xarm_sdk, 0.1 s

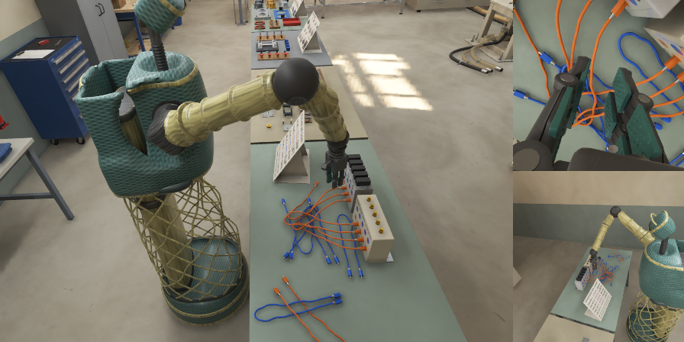R 699 -203 199, 7 2 -100, 32 -95 1, 28. Base. Camera 307 -1196 1141, 4 76 -65, 99 -10 -5
arm.set_servo_cartesian([699.3, -202.9, 199.4, 179.6, -4.1, 18.9])
arm.set_gripper_position(211)
base.move(0.0, 0.0, 0.0)

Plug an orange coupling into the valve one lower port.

arm.set_servo_cartesian([689.4, -144.3, 212.0, 180.2, -4.0, 29.4])
